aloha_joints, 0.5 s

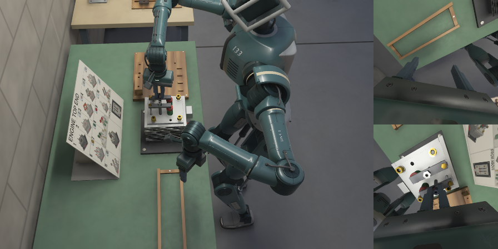R joints 103 10 -103 96 103 -78 5, 406 30 197, 0 0 -100, 98 -21 0, 13. L joints 121 97 -113 128 -88 98 -9, 300 396 211, 0 -1 -100, -66 -75 1, 82. Torso joints 438. Base. Camera 367 1119 1382, -4 -62 -79, -100 6 1
[2.104, 1.690, -1.969, 2.238, -1.530, 1.706, -0.153, 0.74, 1.806, 0.166, -1.796, 1.667, 1.789, -1.366, 0.092, 0.12, 0.438, 0.000, 0.000, 0.000]

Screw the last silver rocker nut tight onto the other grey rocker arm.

[2.103, 1.689, -1.970, 2.239, -1.531, 1.704, -0.152, 0.74, 1.882, 0.149, -1.883, 1.669, 1.861, -1.287, 1.234, 0.07, 0.439, 0.000, 0.000, 0.000]
